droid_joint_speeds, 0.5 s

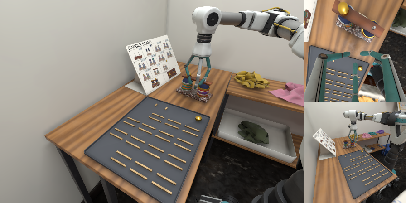R joints 107 74 -94 117 -86 94 54, 434 -303 132, 0 -1 -100, -98 18 0, 39, tips 0 -26 199, 23 13 199, -22 13 199. Torso joints 252. Camera 270 389 485, 42 -71 -56, -85 -52 1

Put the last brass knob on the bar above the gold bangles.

[-0.04, -0.19, -0.06, 0.30, -0.05, -0.11, -0.75, 0.78, 0.000, 0.000, 0.000, 0.000, 0.000, 0.000, 0.000, 0.000, 0.000, 0.001]
